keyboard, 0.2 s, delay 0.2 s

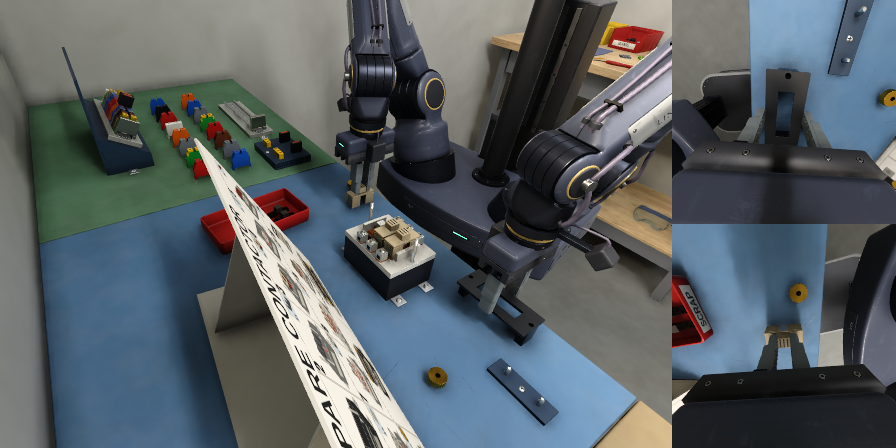R 73 431 693, 0 100 0, 83 0 55, 17. L 272 436 400, 0 100 0, -83 0 -55, 53. Camera 479, 3 61 79, 100 -5 0

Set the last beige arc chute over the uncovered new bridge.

R> d5 r40 s37 e1 x5 L> x8
